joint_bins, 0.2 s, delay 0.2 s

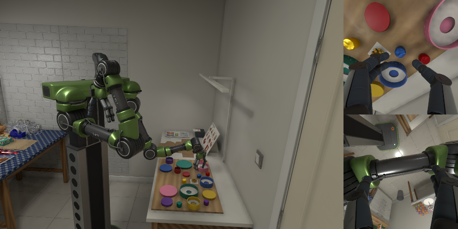R joints -3 76 129 -2 114 2, 271 -205 1459, 0 0 -100, 100 0 0, 126, tips 0 -75 146, 12 74 147, -12 74 147. L joints 35 16 92 -22 -74 -146, 498 560 901, 1 -1 -100, 35 94 0, 49, tips 0 34 146, 12 -33 147, -12 -33 147. Torso joints 668. Base. Camera 1042 -834 1742, -49 83 -27, 85 52 4

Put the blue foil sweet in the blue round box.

128 128 128 128 128 128 255 128 128 128 128 128 128 128 128 128 128 128 124 127 131 131 99 128 128 128 128 128 128 128 128 128 128 128 128 128
